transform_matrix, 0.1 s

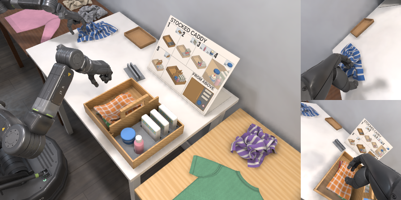R 472 -413 1041, 0 0 -100, 100 8 0, 24, tips 15 27 125, 24 67 126, 6 66 125, -10 41 66, -21 39 60. L 646 142 918, 1 0 -100, -99 12 -1, 48, tips 15 -15 124, 24 -79 125, 6 -78 125, -10 -40 66, -22 -39 59. Base. Camera 148 -1125 1805, 42 50 -76, 78 -63 1
right matrix: -0.080 0.997 0.000 0.472 0.997 0.080 0.000 -0.413 0.000 0.000 -1.000 1.041; gripper: 0.024; thumb: 0.015 0.027 0.125; index: 0.024 0.067 0.126; middle: 0.006 0.066 0.125; ring: -0.010 0.041 0.066; little: -0.021 0.039 0.060
left matrix: -0.117 -0.993 0.011 0.646 -0.993 0.117 -0.003 0.142 0.002 -0.011 -1.000 0.918; gripper: 0.048; thumb: 0.015 -0.015 0.124; index: 0.024 -0.079 0.125; middle: 0.006 -0.078 0.125; ring: -0.010 -0.040 0.066; little: -0.022 -0.039 0.059
base: 0.000 0.000 0.000

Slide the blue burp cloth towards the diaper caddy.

right matrix: -0.080 0.997 0.000 0.472 0.997 0.080 -0.001 -0.412 -0.001 0.000 -1.000 1.041; middle: 0.006 0.067 0.126; little: -0.021 0.039 0.059
left matrix: -0.112 -0.994 0.016 0.657 -0.994 0.112 -0.002 0.136 0.000 -0.016 -1.000 0.890; thumb: 0.015 -0.016 0.124; index: 0.023 -0.078 0.125; ring: -0.010 -0.040 0.065; little: -0.022 -0.039 0.060
